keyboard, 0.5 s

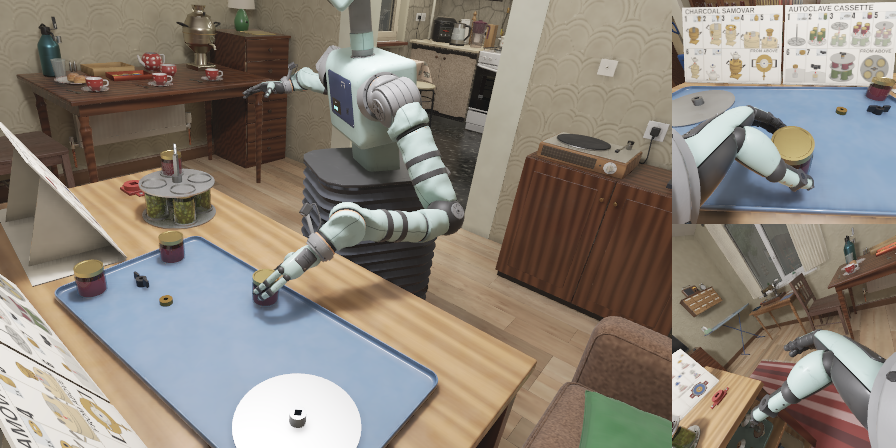R -262 383 1735, -46 29 -84, -85 11 51, 81, tips 13 -10 103, 18 89 104, 3 90 105. L -96 556 806, -66 72 21, 29 0 96, 71, tips 13 3 105, 18 -81 106, 4 -81 106. Base. Camera 607, 4 45 89, 100 -8 0

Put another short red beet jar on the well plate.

L> a2 f5 w1 x11 thumb 0 -8 0 index 0 7 0 middle 0 8 0
